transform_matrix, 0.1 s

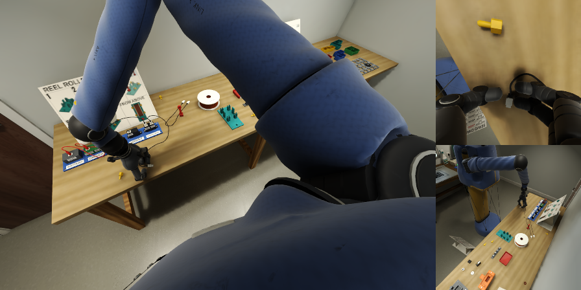R 609 81 857, 11 -12 -99, 92 -37 14, 20, tips 0 -22 159, 15 20 160, -15 21 160. Base. Camera 121 -38 1559, 50 -29 -82, -50 -87 0
matrix: 0.377 0.920 0.109 0.609 0.924 -0.365 -0.116 0.081 -0.066 0.145 -0.987 0.857; gripper: 0.020; thumb: 0.000 -0.022 0.159; index: 0.015 0.020 0.160; middle: -0.015 0.021 0.160
base: 0.000 0.000 0.000

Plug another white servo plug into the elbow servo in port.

matrix: 0.378 0.919 0.113 0.608 0.924 -0.366 -0.114 0.080 -0.064 0.148 -0.987 0.852; index: 0.015 0.021 0.161
